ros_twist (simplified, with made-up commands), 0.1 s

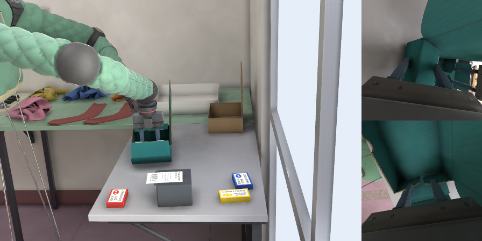R 674 -57 77, 2 -1 -100, 100 5 2, 45. L 671 150 71, 54 -46 -71, 5 -82 58, 63. Base. Camera 861 -1735 736, -4 95 -32, 100 2 -5

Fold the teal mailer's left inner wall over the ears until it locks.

right_twist: {linear: {x: 0.000, y: 0.000, z: 0.000}, angular: {x: 0.00, y: 0.00, z: 0.00}}
right_gripper: {position: 0.048}
left_twist: {linear: {x: 0.000, y: -0.001, z: -0.019}, angular: {x: 0.64, y: -0.16, z: 0.13}}
left_gripper: {position: 0.056}
cmd_vel: {linear: {x: 0.000, y: 0.000}, angular: {z: 0.00}}
